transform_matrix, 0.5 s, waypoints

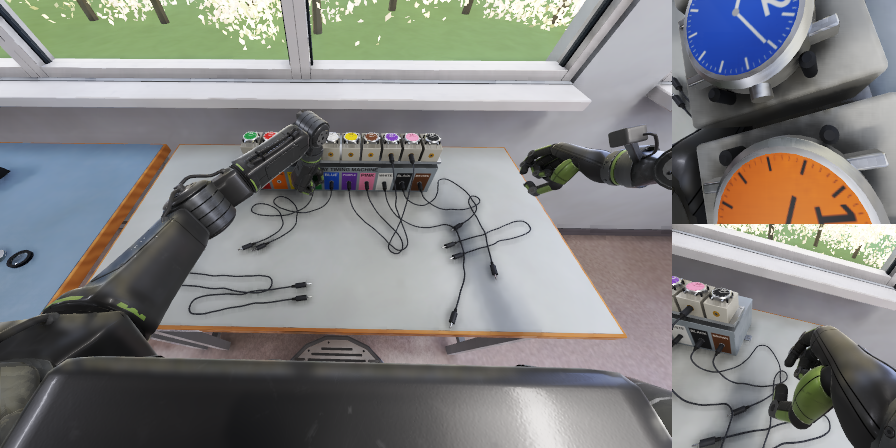R 468 -413 192, 15 41 -90, 98 -17 8, 13, tips 17 27 106, 17 67 108, 6 43 74, -10 40 66, -21 39 60. L 595 75 32, 22 -43 -88, 25 -84 48, 0, tips 13 -38 105, 18 -58 107, 6 -45 62, -10 -43 56, -22 -42 51. Base. Head 1 56. Camera 90 -1 557, 57 1 -82, 2 -100 0
right matrix: 0.115 0.983 0.146 0.468 0.899 -0.165 0.406 -0.413 0.423 0.085 -0.902 0.192; gripper: 0.013; thumb: 0.017 0.027 0.106; index: 0.017 0.067 0.108; middle: 0.006 0.043 0.074; ring: -0.010 0.040 0.066; little: -0.021 0.039 0.060
left matrix: 0.943 0.249 0.223 0.595 0.324 -0.844 -0.428 0.075 0.082 0.476 -0.876 0.032; gripper: 0.000; thumb: 0.013 -0.038 0.105; index: 0.018 -0.058 0.107; middle: 0.006 -0.045 0.062; ring: -0.010 -0.043 0.056; little: -0.022 -0.042 0.051
base: 0.000 0.000 0.000
head: 0.021 0.970

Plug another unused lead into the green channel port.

right matrix: 0.084 0.988 0.131 0.459 0.902 -0.131 0.411 -0.407 0.423 0.084 -0.902 0.191; middle: 0.007 0.044 0.074; little: -0.021 0.039 0.059
left matrix: 0.943 0.244 0.226 0.594 0.322 -0.844 -0.429 0.075 0.086 0.477 -0.874 0.033; thumb: 0.013 -0.038 0.104; index: 0.018 -0.057 0.107; middle: 0.006 -0.046 0.062; ring: -0.010 -0.044 0.055
